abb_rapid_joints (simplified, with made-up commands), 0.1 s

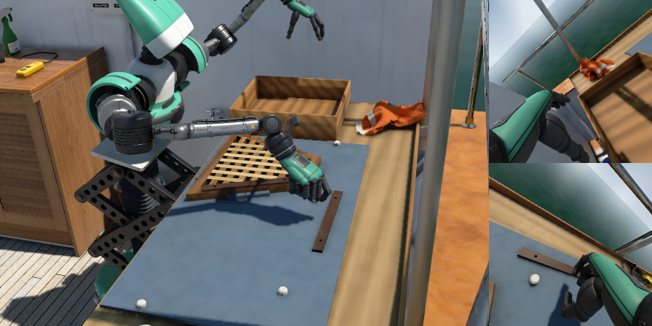R joints 122 55 -111 89 71 -61 56, 656 -308 906, -1 1 -100, 97 -26 -1, 20, tips 17 22 107, 17 71 108, 7 43 74, -10 40 66, -22 39 59. L joints 57 83 0 99 84 -98 9, 462 473 1101, 0 0 -100, -100 0 0, 96, tips 15 12 123, 21 -106 124, 4 -106 125, -12 -107 122, -28 -104 102. Torso joints 164. Base. Camera 923 -1483 1677, -31 82 -48, 95 32 -6
T_ROB_R: MoveAbsJ [121.9,55.2,-110.7,89.3,71.2,-61.3,55.8], v10, fine, tool0;
T_ROB_R: g_MoveTo 19.8;
T_ROB_R: Set_thumb [16.7,22.4,106.7];
T_ROB_R: Set_index [16.7,71.2,108.0];
T_ROB_R: Set_middle [6.5,43.0,73.8];
T_ROB_R: Set_ring [-9.8,40.1,65.7];
T_ROB_R: Set_little [-21.7,39.0,59.5];
T_ROB_L: MoveAbsJ [56.9,82.7,0.1,99.1,83.9,-98.0,9.2], v10, fine, tool0;
T_ROB_L: g_MoveTo 96.0;
T_ROB_L: Set_thumb [15.1,12.0,123.1];
T_ROB_L: Set_index [21.1,-105.7,124.2];
T_ROB_L: Set_middle [4.0,-106.2,125.3];
T_ROB_L: Set_ring [-12.5,-106.9,121.5];
T_ROB_L: Set_little [-28.1,-104.4,102.2];
Set_torso [164.5];
Set_base [0.0,0.0,0.0];

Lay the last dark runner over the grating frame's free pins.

T_ROB_R: MoveAbsJ [118.7,51.8,-108.8,78.0,79.2,-54.5,38.1], v500, fine, tool0;
T_ROB_R: Set_index [16.6,71.3,107.9];
T_ROB_R: Set_middle [6.6,43.0,73.9];
T_ROB_R: Set_ring [-9.9,40.4,65.3];
T_ROB_R: Set_little [-21.5,39.0,59.5];
T_ROB_L: MoveAbsJ [56.9,82.7,0.0,99.1,83.9,-97.9,9.2], v10, fine, tool0;
